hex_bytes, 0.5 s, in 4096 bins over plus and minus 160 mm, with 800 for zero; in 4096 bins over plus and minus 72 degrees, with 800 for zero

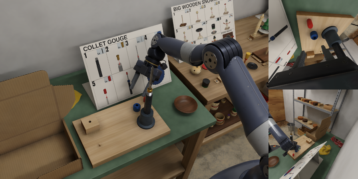R 54 830 799, -40 78 -48, 77 -1 -64, 58. Camera 959, 3 72 69, 100 -4 0

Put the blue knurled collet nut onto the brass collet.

8E48849CF7837FC76779E
